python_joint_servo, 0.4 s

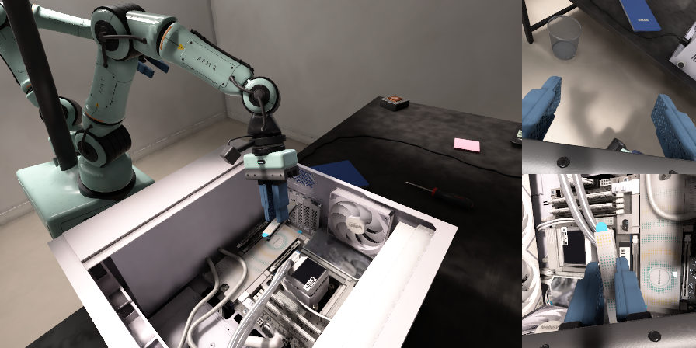R joints 67 8 -1 89 -28 51 -58, 43 -684 186, -28 -34 -90, -14 94 -31, 17. L joints -25 -21 -9 132 34 36 108, 251 45 314, 35 -74 -57, -86 -50 12, 94. Torso joints 260. Camera -254 -956 570, 57 58 -58, 68 -73 -8
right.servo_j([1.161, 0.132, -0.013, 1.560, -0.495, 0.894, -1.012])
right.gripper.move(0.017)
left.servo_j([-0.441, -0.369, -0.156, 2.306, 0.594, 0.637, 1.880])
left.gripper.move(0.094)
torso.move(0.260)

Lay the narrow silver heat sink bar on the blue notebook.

right.servo_j([1.153, 0.012, 0.017, 1.427, -0.374, 1.079, -1.423])
right.gripper.move(0.000)
